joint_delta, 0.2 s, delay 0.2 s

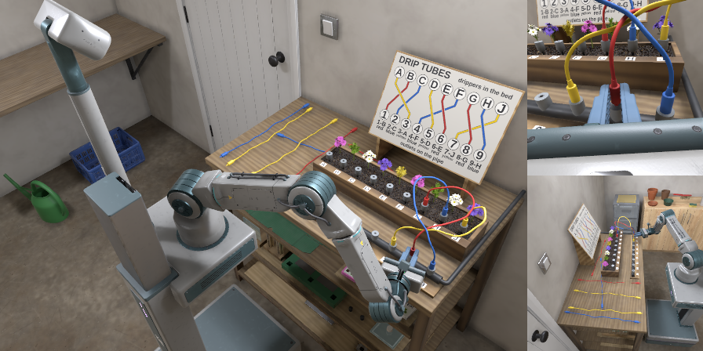R joints 66 68 -14 80 -85 -92 -146, 424 -512 80, 96 26 -14, 26 -97 0, 13. Torso joints 574. Base. Camera -358 -851 1149, 46 57 -68, 72 -69 -9

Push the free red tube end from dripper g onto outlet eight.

R498519499488500508498487
